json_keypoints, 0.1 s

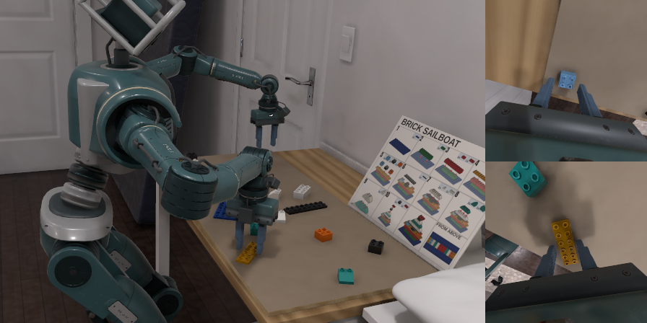R 292 -301 35, 0 1 -100, 80 -60 -1, 39. L 546 377 61, 1 0 -100, -98 -21 -1, 46. Base. Camera -66 -1416 650, 27 91 -33, 96 -27 5
{"right": {"points": [292.1, -302.7, 154.8, 268.6, -283.5, 35.0, 315.7, -319.1, 34.7]}, "left": {"points": [544.7, 377.0, 180.6, 513.7, 370.3, 60.3, 578.1, 384.1, 60.9]}, "base": [0.0, 0.0, 0.000]}

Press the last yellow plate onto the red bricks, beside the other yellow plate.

{"right": {"points": [292.0, -302.7, 145.5, 269.2, -283.7, 25.6, 315.5, -318.6, 25.3]}, "left": {"points": [544.6, 377.1, 180.6, 513.6, 370.4, 60.3, 578.0, 384.1, 60.9]}}
